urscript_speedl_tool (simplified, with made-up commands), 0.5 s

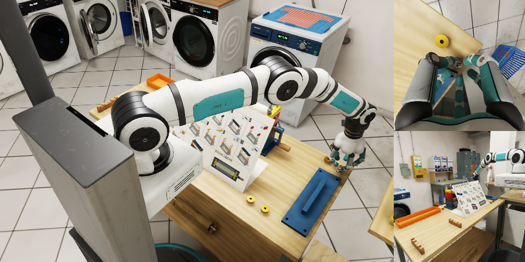R 562 820 732, 11 99 1, 45 -4 -89, 36, tips 0 -26 147, 25 -8 147, 15 21 147, -16 21 147, -25 -8 146. Base. Camera 879, 0 67 75, 100 1 0

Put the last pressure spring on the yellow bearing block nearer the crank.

speedl(in_tool([-0.008, 0.000, 0.068, 0.00, 0.00, -0.01]), a=5)
rq_move(197)
set_thumb([0.000, 0.000, 0.000])
set_index([0.000, 0.000, 0.000])
set_middle([0.000, 0.000, 0.000])
set_ring([0.000, 0.000, 0.000])
set_little([0.000, 0.000, 0.000])
set_base([0.000, 0.000, 0.000])
